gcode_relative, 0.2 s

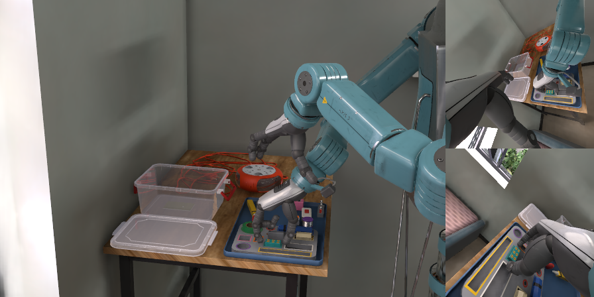R 430 108 32, 2 3 -100, 100 8 2, 26, tips 15 18 124, 15 75 125, 7 44 73. L 405 216 225, 0 0 -100, -71 71 0, 96, tips 15 36 106, 21 -129 107, 4 -130 108. Base. Camera 320 1250 598, 18 -94 -30, -98 -19 1

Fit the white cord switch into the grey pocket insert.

T1 G91 G1 X0.0 Y0.0 Z11.0
